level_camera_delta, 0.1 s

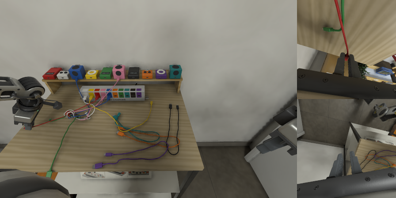R 300 309 165, -8 98 16, -90 0 -44, 19. L -498 448 331, -49 87 -9, 18 0 -98, 11. Base. Head 25 42. Camera 503, 0 67 74, 100 0 0

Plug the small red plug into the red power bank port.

R500500500 L494500496499500501489
